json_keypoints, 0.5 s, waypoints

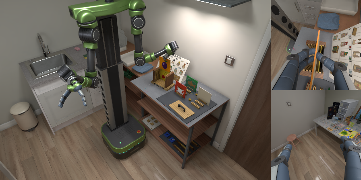R 473 -558 560, 71 -50 -50, -57 -82 0, 126, tips 0 -75 146, 12 74 147, -12 74 147. L 121 529 326, -50 -20 -84, -21 97 -10, 0, tips 0 7 144, 12 -7 146, -12 -8 146. Base. Camera 1391 -717 1331, -65 43 -63, 58 81 -4
{"right": {"points": [387.6, -498.2, 620.2, 514.5, -497.9, 559.9, 430.7, -617.6, 559.9], "thumb": [0.0, -74.9, 145.6], "index": [11.5, 73.7, 146.7], "middle": [-11.5, 73.6, 146.7]}, "left": {"points": [181.5, 552.9, 427.2, 118.9, 538.6, 325.4, 123.2, 519.2, 327.5], "thumb": [0.0, 6.8, 144.1], "index": [11.5, -7.4, 146.2], "middle": [-11.5, -7.5, 145.5]}, "base": [0.0, 0.0, 0.000]}

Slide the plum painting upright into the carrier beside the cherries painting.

{"right": {"points": [387.4, -498.2, 620.2, 514.4, -497.9, 560.0, 430.6, -617.5, 559.8]}, "left": {"points": [194.6, 556.6, 346.9, 125.6, 540.5, 249.5, 130.0, 520.8, 251.7], "thumb": [0.0, -19.2, 128.1], "index": [11.5, 18.6, 131.3], "middle": [-11.5, 17.5, 130.5]}, "base": [-0.2, 0.1, 0.000]}
